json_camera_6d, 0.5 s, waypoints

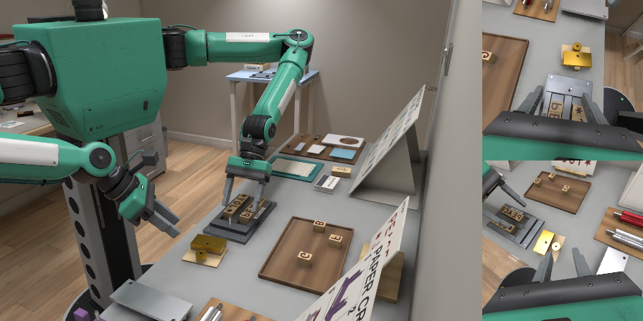R -144 137 776, 66 63 41, 18 40 -90, 38. L -3 115 945, -24 96 -17, -90 -15 41, 74. Base. Camera 562, -3 -91 -41
{"right": {"position": [-0.144, 0.137, 0.776], "rotation": [0.734, -0.663, -0.149, 0.176, 0.398, -0.901], "gripper": 0.038}, "left": {"position": [-0.003, 0.115, 0.945], "rotation": [-0.369, -0.255, -0.894, -0.898, -0.148, 0.413], "gripper": 0.074}, "base": [0.000, 0.000, 0.000]}

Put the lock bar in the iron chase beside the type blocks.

{"right": {"position": [-0.144, 0.138, 0.775], "rotation": [0.733, -0.663, -0.151, 0.176, 0.399, -0.900], "gripper": 0.038}, "left": {"position": [-0.071, 0.144, 0.874], "rotation": [-0.300, -0.219, -0.928, -0.937, -0.114, 0.330], "gripper": 0.092}, "base": [0.000, 0.000, 0.000]}
